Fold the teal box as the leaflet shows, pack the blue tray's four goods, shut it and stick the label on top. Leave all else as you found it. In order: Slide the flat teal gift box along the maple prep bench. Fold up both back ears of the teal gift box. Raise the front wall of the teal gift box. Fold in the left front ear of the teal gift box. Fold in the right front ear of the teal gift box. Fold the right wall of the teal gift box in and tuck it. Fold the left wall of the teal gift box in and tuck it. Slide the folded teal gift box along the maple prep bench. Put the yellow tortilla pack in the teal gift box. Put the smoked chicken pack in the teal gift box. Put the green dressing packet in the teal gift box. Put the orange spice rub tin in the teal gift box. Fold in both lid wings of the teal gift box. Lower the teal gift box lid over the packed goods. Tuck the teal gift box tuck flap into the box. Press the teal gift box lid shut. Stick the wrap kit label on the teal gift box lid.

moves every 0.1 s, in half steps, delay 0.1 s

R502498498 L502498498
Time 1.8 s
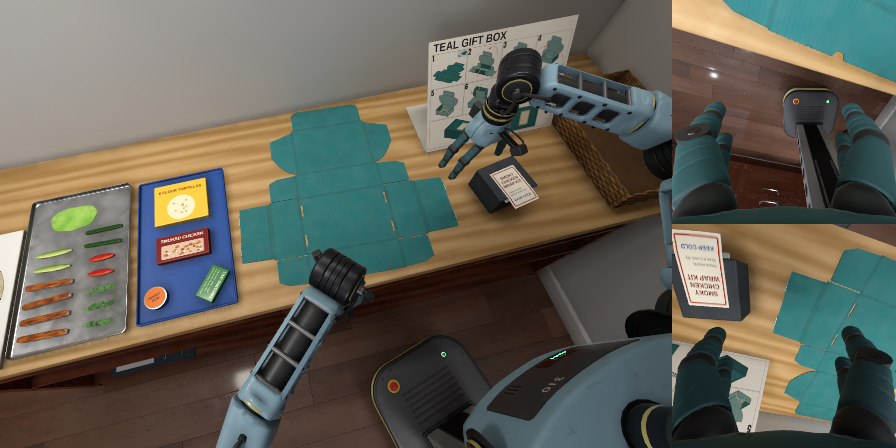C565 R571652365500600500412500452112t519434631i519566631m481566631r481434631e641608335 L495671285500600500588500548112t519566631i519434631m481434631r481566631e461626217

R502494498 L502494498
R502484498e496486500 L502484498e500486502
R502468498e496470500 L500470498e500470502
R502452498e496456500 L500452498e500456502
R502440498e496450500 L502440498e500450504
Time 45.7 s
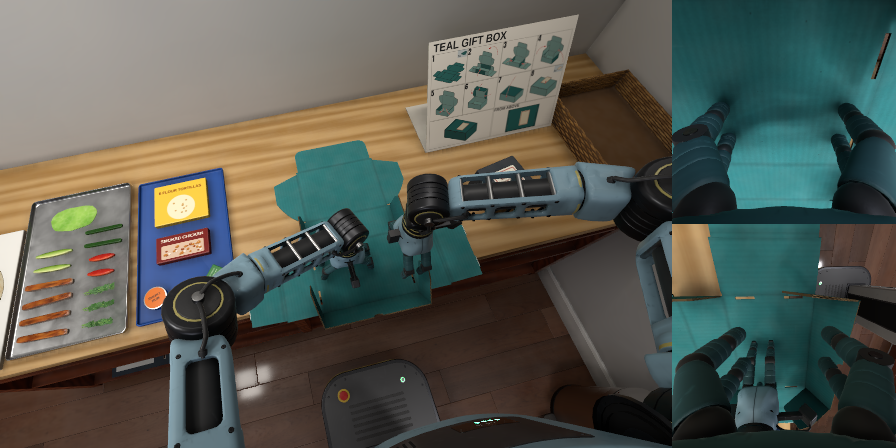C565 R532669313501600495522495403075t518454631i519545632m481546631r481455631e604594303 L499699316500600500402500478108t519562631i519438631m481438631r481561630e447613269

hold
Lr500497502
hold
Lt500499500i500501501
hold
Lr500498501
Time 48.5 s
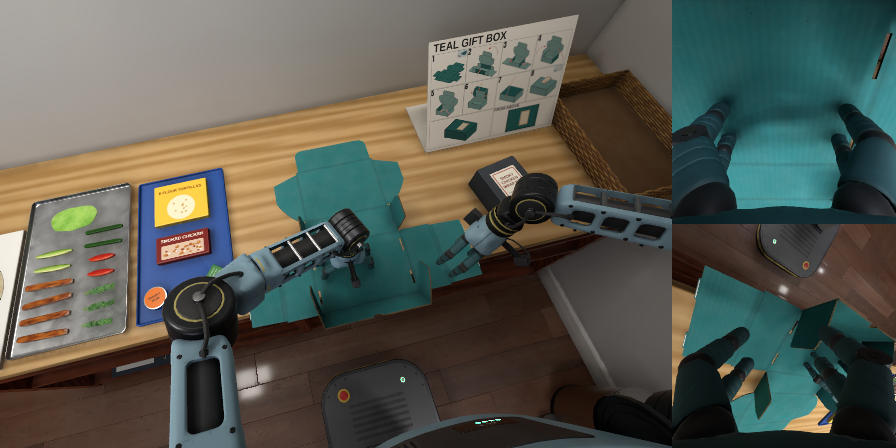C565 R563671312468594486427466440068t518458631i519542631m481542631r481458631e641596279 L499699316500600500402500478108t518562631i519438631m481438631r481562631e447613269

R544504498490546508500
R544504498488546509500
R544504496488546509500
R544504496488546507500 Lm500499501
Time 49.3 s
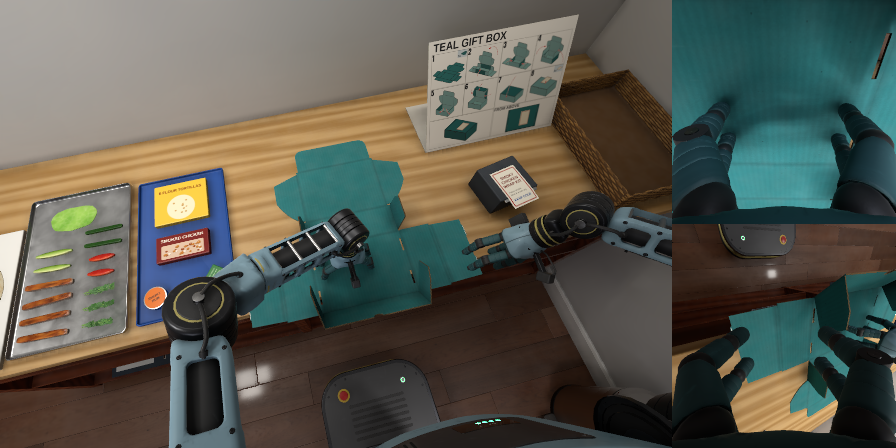C565 R580675311450587497414450492068t518458631i519542631m481542631r481458631e652595261 L499699316500600500402500478108t518562631i519438631m481437632r481562631e447613269

R566580489496528536500
R570596489500522540500 Lt501499500m500500499
R574604489502520542500 Lr500501500
R572606489502520540500
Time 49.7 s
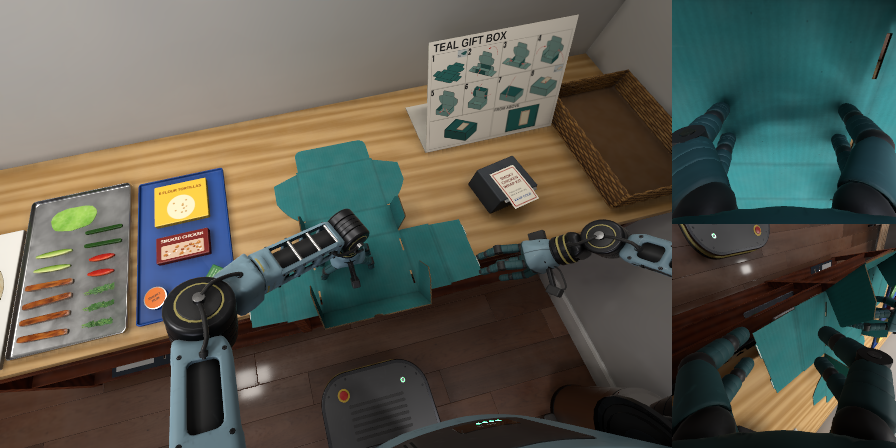C565 R590689309433574502426433503068t518458631i519542631m481542631r481458631e653596258 L499699316500600500402500478108t519562631i519438631m481437631r481562630e447613269

R558602493504516534500 Li500500501
R540596498505514524500e469554558 Lt500498501r500500501
R518586501505508514500
R502576504
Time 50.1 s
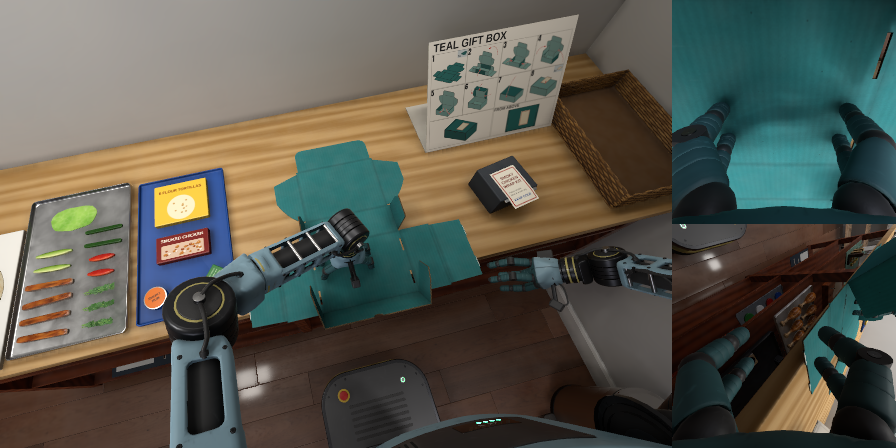C565 R598705308422562509439421508068t518458631i519542631m481542631r481458631e648605266 L499699316500600500402500478108t519562631i519438631m481438631r481562631e447613269

R496562504
R494548502 Lt500498501
R494530502
Lm500501501
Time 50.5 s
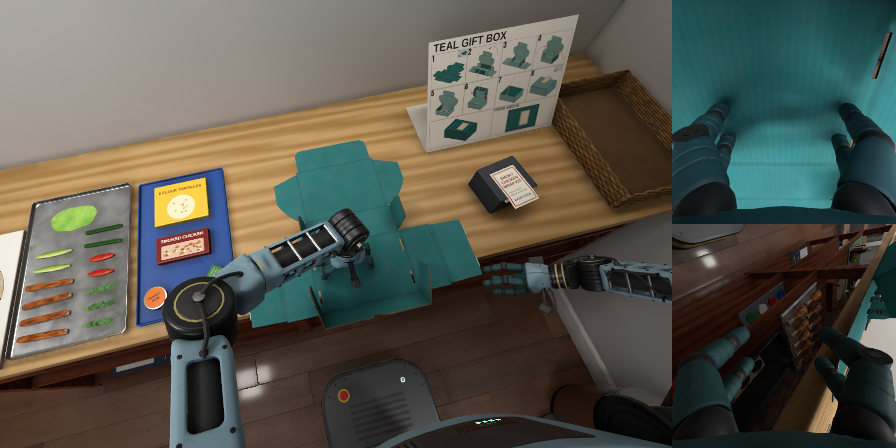C565 R597715309422561510439421508068t518458631i519542631m481542631r481458631e643612271 L499699316500600500402500478108t519562631i519438631m481438631r481562631e447613269

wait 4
Lt499498501
hold
R498498498
Lm500501500
hold
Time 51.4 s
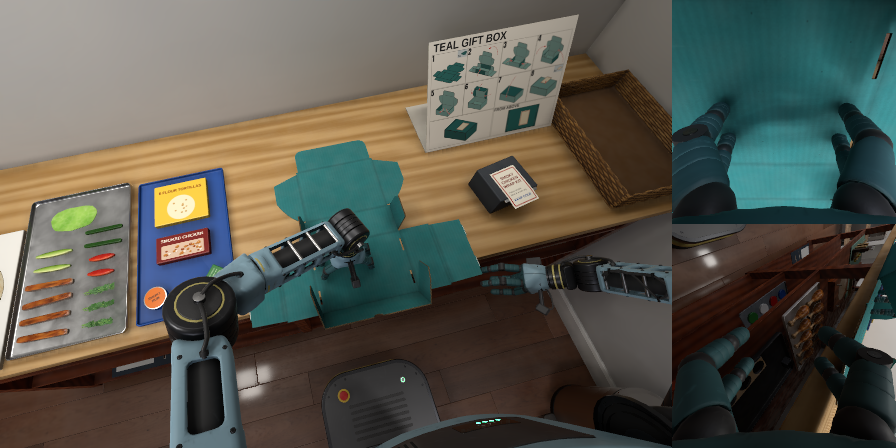C565 R597715308422562510439421508068t518458631i519542631m481542631r481458631e643612271 L499699316500600500402500478108t518562631i519438631m481438631r481562631e447613269

Lt500497500
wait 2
R480498497
R466492492
R464480492 Lt500498501r500499500
